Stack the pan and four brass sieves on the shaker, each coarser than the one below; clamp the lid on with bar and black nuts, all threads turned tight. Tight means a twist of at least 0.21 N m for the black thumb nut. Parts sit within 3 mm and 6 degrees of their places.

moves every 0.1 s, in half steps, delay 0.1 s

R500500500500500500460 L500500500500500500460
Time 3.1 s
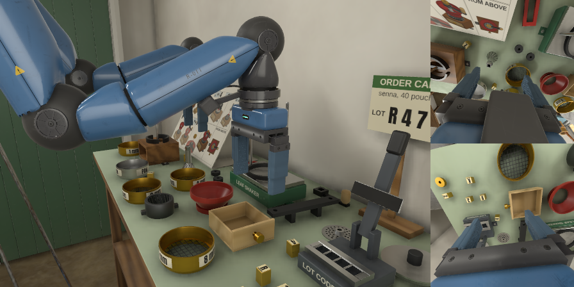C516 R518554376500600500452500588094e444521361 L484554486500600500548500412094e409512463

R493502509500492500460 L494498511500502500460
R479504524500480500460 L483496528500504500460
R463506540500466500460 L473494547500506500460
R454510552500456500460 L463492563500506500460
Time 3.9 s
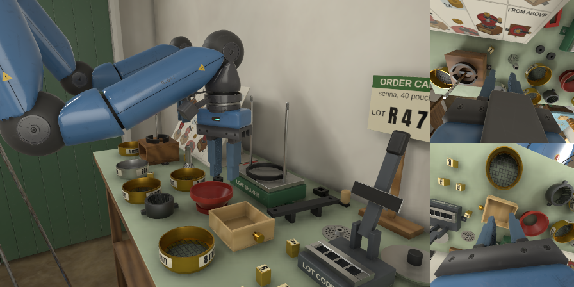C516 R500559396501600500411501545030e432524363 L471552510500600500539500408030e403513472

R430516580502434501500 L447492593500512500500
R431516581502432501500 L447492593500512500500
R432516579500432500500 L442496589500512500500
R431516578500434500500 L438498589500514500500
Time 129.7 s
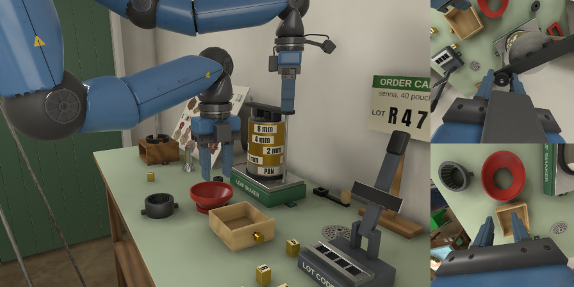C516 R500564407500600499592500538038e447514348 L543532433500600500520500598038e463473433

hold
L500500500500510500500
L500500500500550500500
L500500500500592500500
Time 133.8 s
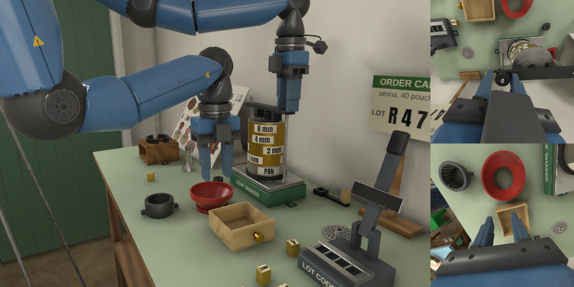C516 R500564407500600499592500538038e447514348 L543531433500600500478500598040e463473432

L492454504498488499500
L478452505498476499500
L463464512498460496500
L447484519498444496500
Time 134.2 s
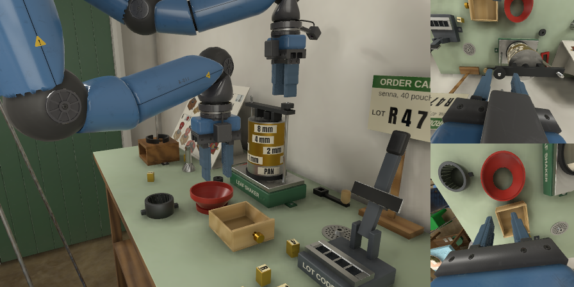C516 R500564407500600499592500538038e447514348 L539522435502600499461502592044e459479434

L440504524498436496500
L439520526497432495500
L439532526495432496500
L439536526497432498500
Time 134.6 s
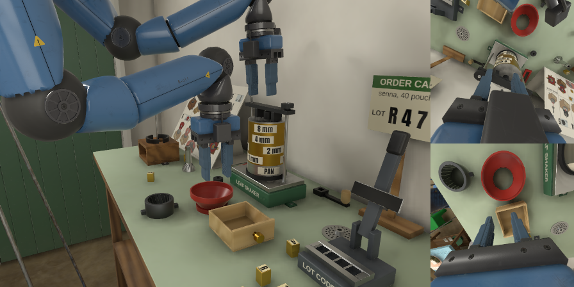C516 R500564407500600499592500538038e447514348 L526525440507600498422506562044e446493436

L441538527498434499500
L441540527497434500500
L441544527497432500500
L445548528498432503500
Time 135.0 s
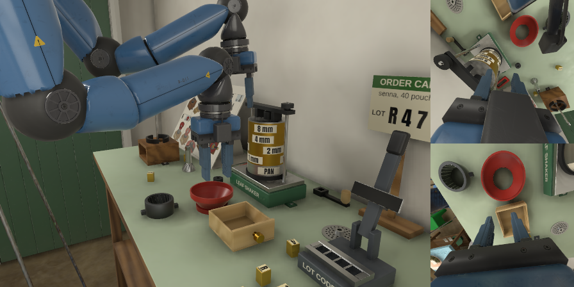C516 R500564407500600499592500538038e447514348 L514533445508600500403508522044e436500437

L456556529498434503500
L466566530498434503500
L476572530496432505500
L484576530496432505500
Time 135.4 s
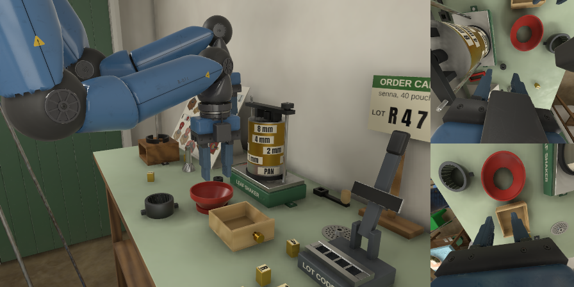C516 R500564407500600499592500538038e447514348 L505548452505600501406505465044e425507438

L488580531499432504500
L489580530499434504500
L491578531499434502500
L494576531499438502500
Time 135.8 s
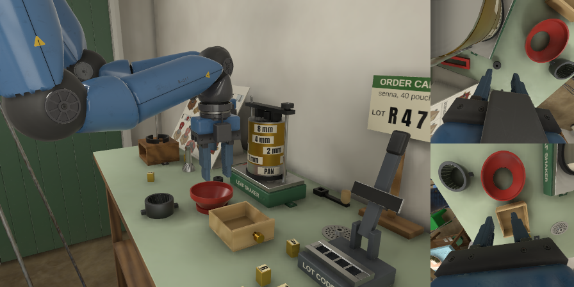C516 R500564407500600499592500538038e447514348 L502566459501600501435502424044e424507440

L495566526499446502500
L497554520500454500500
L496542515500464500500
L499528512500474500500
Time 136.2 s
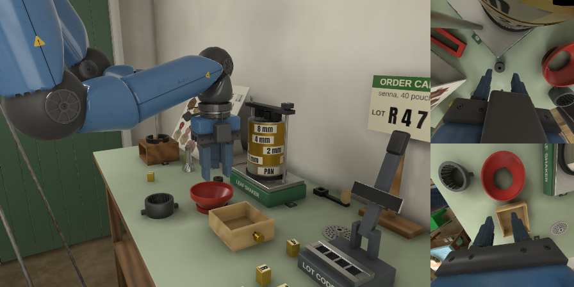C516 R500564407500600499592500538038e447514348 L501579464500600501466500406044e426506443

L499514507
L499504502
L498500499500500500500
hold
hold
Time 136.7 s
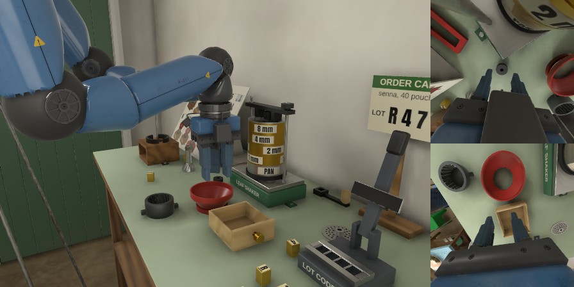C516 R500564407500600499592500538038e447514348 L501581465500600500472500404044e426506443

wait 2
L502512501
L502526501
L500536500
L500538500
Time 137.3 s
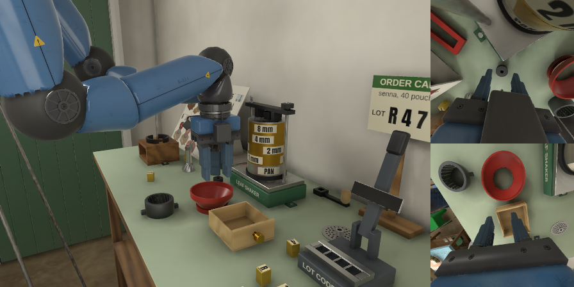C516 R500564407500600499592500538038e447514348 L502585465500600500472500404044e428505444

L500532500
L500522500
L500512500
L500502500
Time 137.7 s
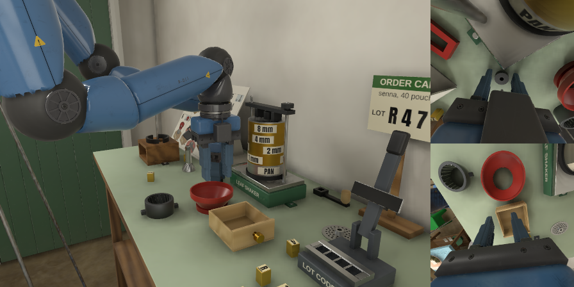C516 R500564407500600499592500538038e447514348 L502591465500600500472500404044e430503444

hold
L498500499500500500460
L500500500500500500460
L500498500500500500460
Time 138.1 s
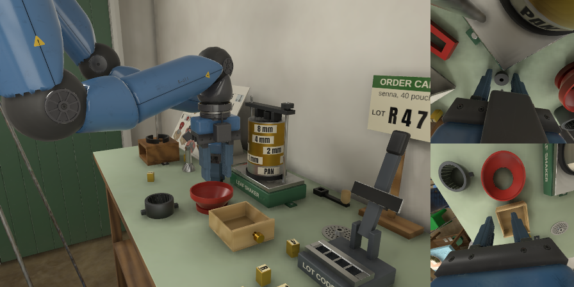C516 R500564407500600499592500538038e447514348 L501591465500600500472500404044e430503444

L500498500
L500500500500500500466
hold
hold
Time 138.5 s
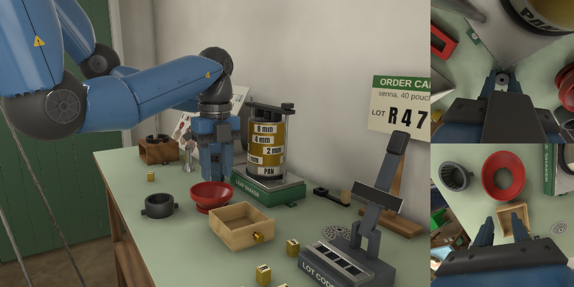C516 R500564407500600499592500538038e447514348 L502591465500600500472500404029e430503444

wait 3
L500484500
L500466500
L498448499500498500500
L497436500500496500500
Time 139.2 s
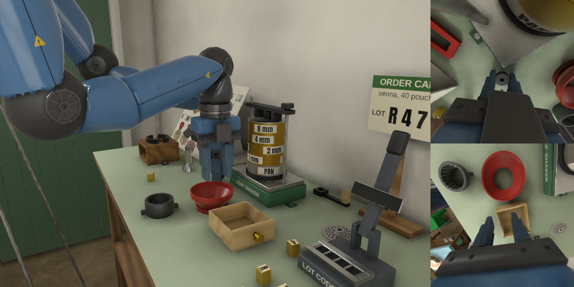C516 R500564407500600499592500538038e447514348 L502586465500600500472500404029e427505444

L501420506498484499500
L502408514498468499500
L505400519498458499500
L508398522497452498500
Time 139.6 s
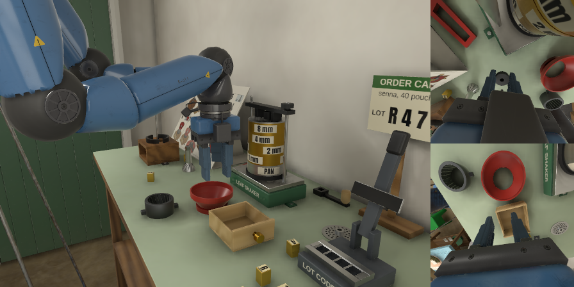C516 R500564407500600499592500538038e447514348 L502571466501600500484500401029e425506443

L514400524497446498500
L519400528497444498500
L526404528497442498500
L536406528497440498500
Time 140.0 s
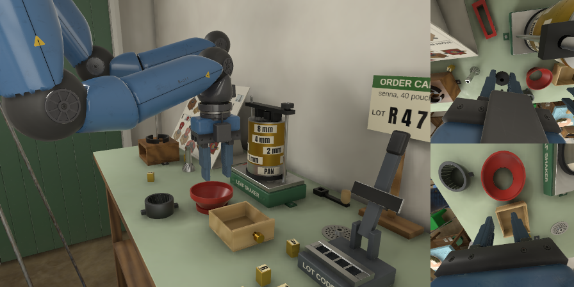C516 R500564407500600499592500538038e447514348 L505546473504600499529498404029e430503448

L546412526497440498500
L557418522497438498500
L563432507497438500500
L565448492498440503500
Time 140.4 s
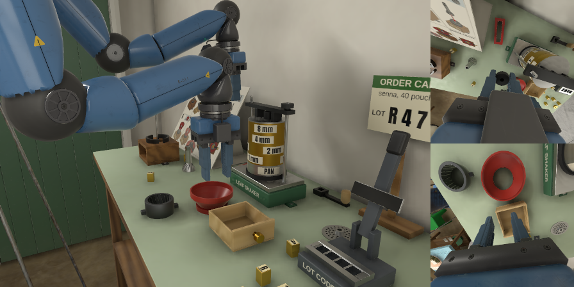C516 R500564407500600499592500538038e447514348 L516527478506600499569495428029e443492452

L552474480499450507500
L536494470501460508500
L522506472501472506500
L515510478500482503500
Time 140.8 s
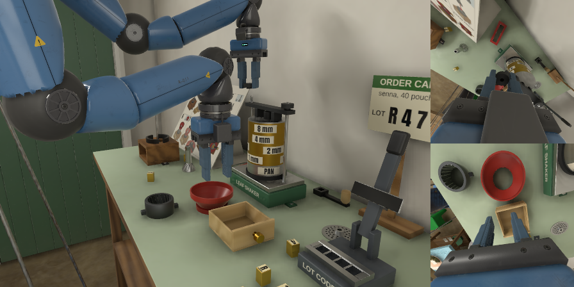C516 R500564407500600499592500538038e447514348 L526523473501600500590499456029e452484451

L506506489500490503500
hold
hold
hold
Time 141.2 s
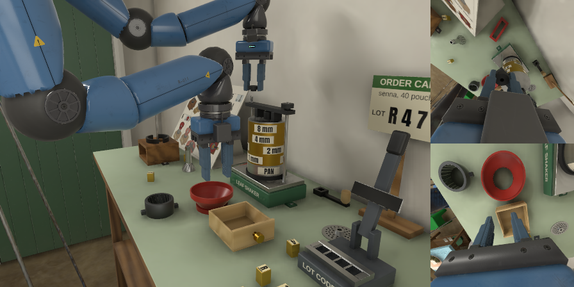C516 R500564407500600499592500538038e447514348 L528524471499600500592501462029e453483450

hold
hold
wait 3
L496502489
L493506479
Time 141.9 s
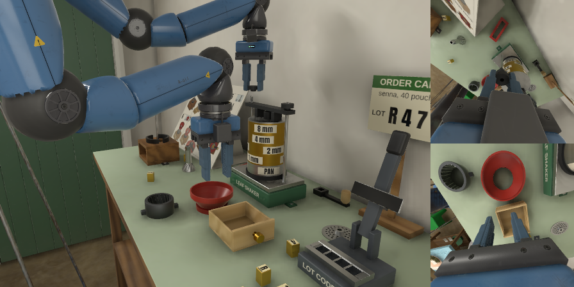C516 R500564407500600499592500538038e447514348 L528524471499600500592501462029e453483450

L490510480
L494510485
L496506492
hold
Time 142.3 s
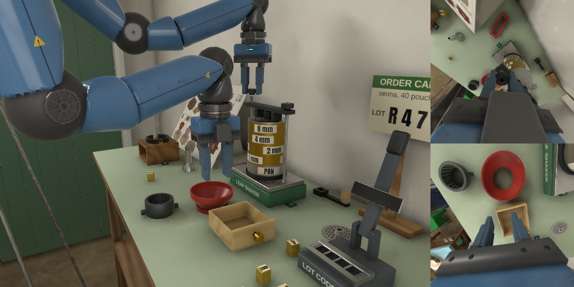C516 R500564407500600499592500538038e447514348 L526526467499600500592501461029e451486448

hold
hold
L500500500
L500504500
L500506500
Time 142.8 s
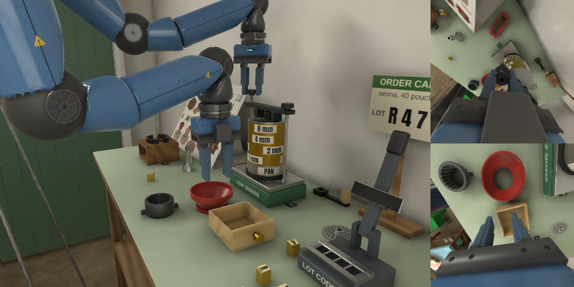C516 R500564407500600499592500538038e447514348 L526527467499600500592501462029e451486448

L500508500
L500508500
L500508500
L500508500
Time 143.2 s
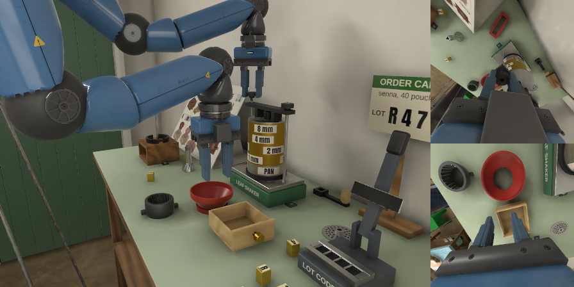C516 R500564407500600499592500538038e447514348 L526528467499600500592501461029e451487448

L500510500
L500510500
L500510500
L500506500
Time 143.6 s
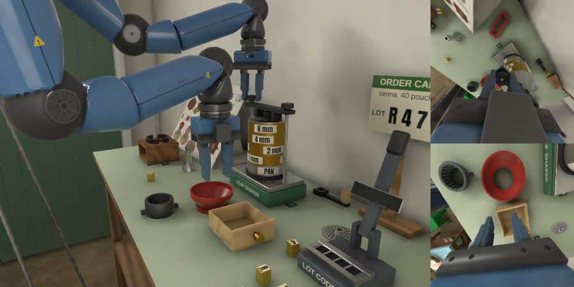C516 R500564407500600499592500538038e447514348 L526530467499600500592501461029e450487448

hold
hold
L500506500500542500500
L500506500500584500500
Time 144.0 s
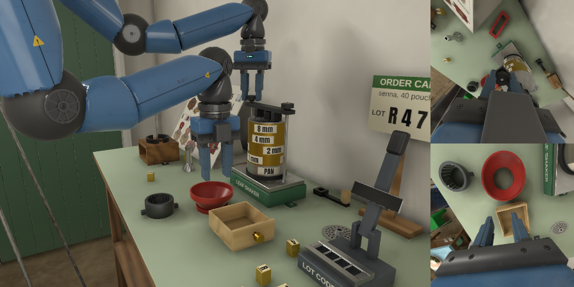C516 R500564407500600499592500538038e447514348 L526530467499600500587501450029e450487448

L500506500500600500500
L500506500500604500500
L500506500500604500500
L500506500500602500500
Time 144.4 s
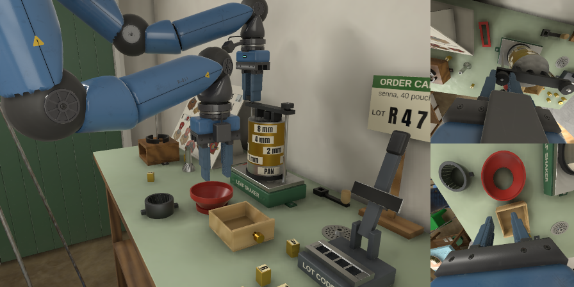C516 R500564407500600499592500538038e447514348 L526530467500600501529501404029e450487448

L500506500500604500500
L500508500499604502500
L500508500499602502500
L500508500500604500500
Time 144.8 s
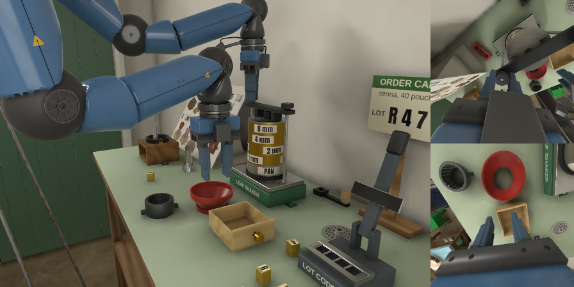C516 R500564407500600499592500538038e447514348 L526530467500600501455501411029e450487448

L500508500500604500500
L500508500499604502500
L500508500499604502500
L500508500500604500500
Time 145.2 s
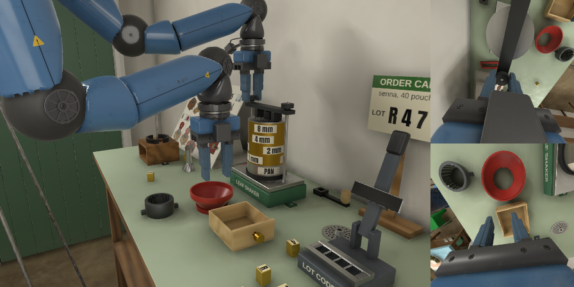C516 R500564407500600499592500538038e447514348 L526530467501600501405501469029e450487448

L500508500499602502500
L500508500499602502500
L500508500500604500500
L500508500500604500500
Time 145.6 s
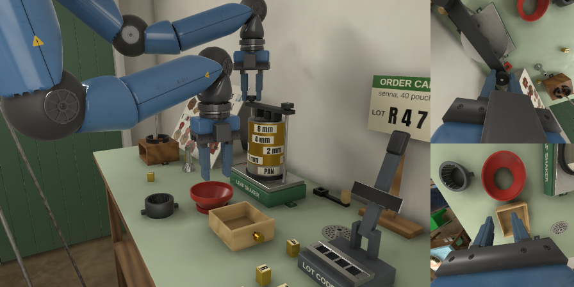C516 R500564407500600499592500538038e447514348 L526530467501600500410501543029e450488448

L500508500499604502500
L500508500500596500500
L500508500500560500500
hold
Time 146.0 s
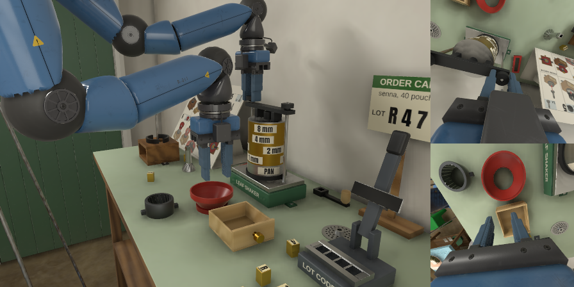C516 R500564407500600499592500538038e447514348 L526530467501600500453500588029e450487448

hold
L500506500500502500500
hold
hold
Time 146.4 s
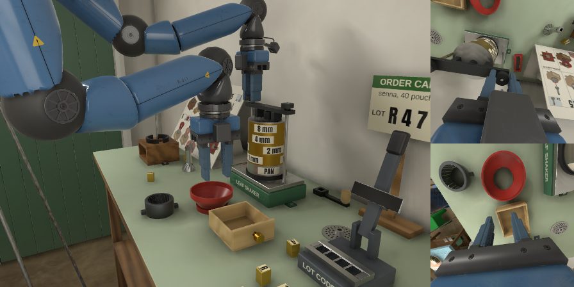C516 R500564407500600499592500538038e447514348 L526530467501600500455500589029e450488448

L502500501
hold
hold
hold
L500500500
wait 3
L500500500500500500510
L500500500500500500509
hold
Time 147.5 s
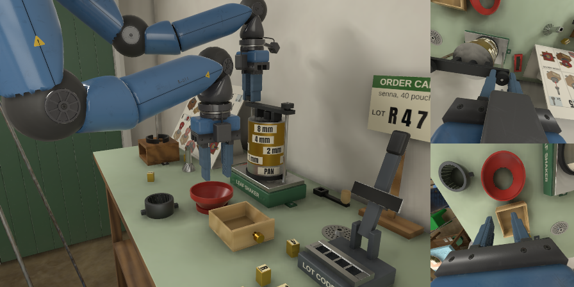C516 R500564407500600499592500538038e447514348 L526530467501600500455501589029e450488448

hold
hold
hold
hold
L500502500500472500500
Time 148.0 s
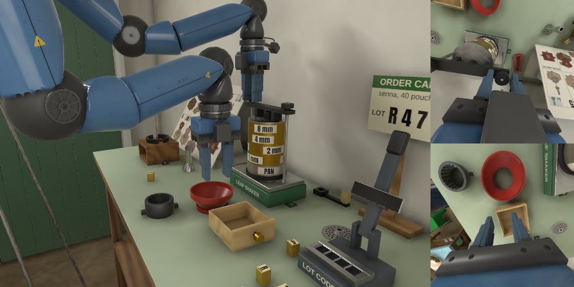C516 R500564407500600499592500538038e447514348 L526531467501600500455500589038e450488448

L500504500500426500500
L498504499500398500500
L498502499500390500500
L500500500500390500500
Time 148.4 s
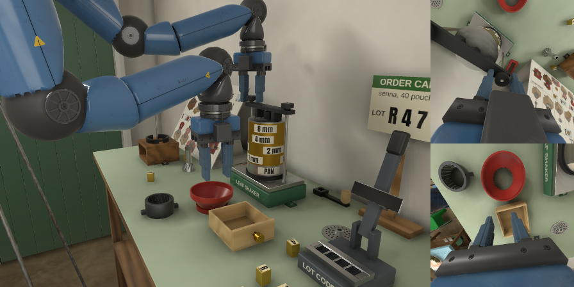C516 R500564407500600499592500538038e447514348 L526531467501600500409501542038e449488448

L500500500500390500500
L500500500500390500500
L498500499499390502500
L498498499500390500500
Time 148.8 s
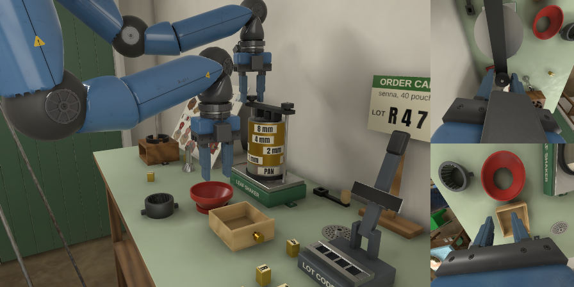C516 R500564407500600499592500538038e447514348 L526532467500600500408500461038e450488448

L500498500500390500500
L500500500500390500500
L499500502500390500500
L500500500500390500500
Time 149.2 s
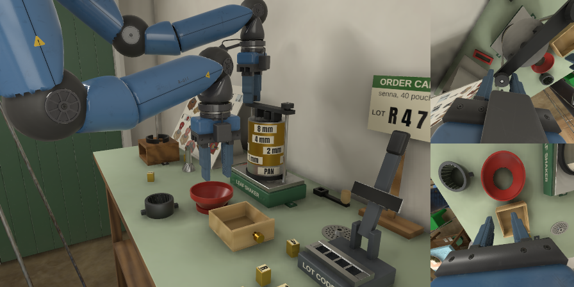C516 R500564407500600499592500538038e447514348 L526531467500600501467501406038e450488448

L500500500500388500500
L500498500500390500500
L498498499500390500500
L498498499500390500500
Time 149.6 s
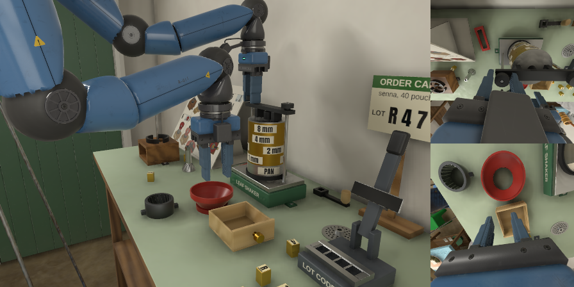C516 R500564407500600499592500538038e447514348 L526531467500600500548501412038e450487448

L500500500500390500500
L500500500500388500500
L500500500500388500500
L500500500500390500500
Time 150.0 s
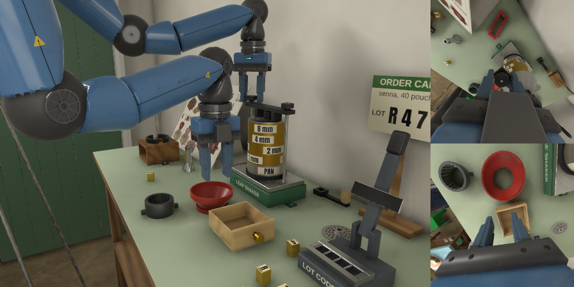C516 R500564407500600499592500538038e447514348 L526531467499600500597501477038e450487448

L500498500500390500500
L500498500500390500500
L500500500500390500500
L498500499500390500500
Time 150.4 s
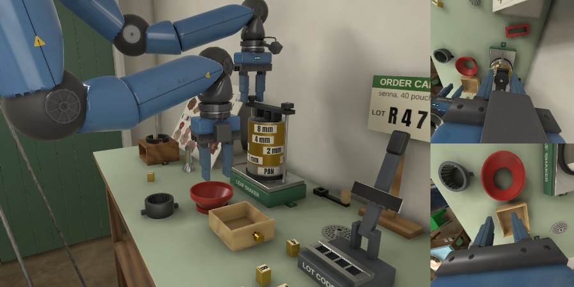C516 R500564407500600499592500538038e447514348 L526531467499600500582501557038e450487448

L498500499500390500500
L500500500500390500500
L500498500500390500500
L500498500500418500500
